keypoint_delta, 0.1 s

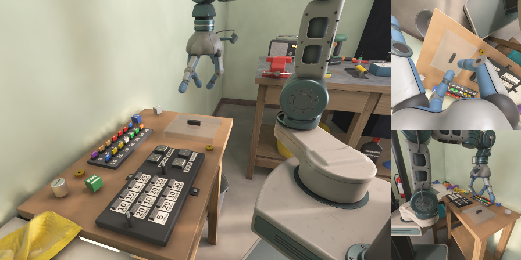R 26 202 661, 1 100 0, -53 0 -85, 160, tips 0 -126 136, 18 0 157, 0 126 136, -18 0 157. Base. Camera 387, -1 50 87, 100 2 0

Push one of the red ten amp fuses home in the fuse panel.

R433511481488501507507500496t500501500i500500500m500500500r500500500 B500500500
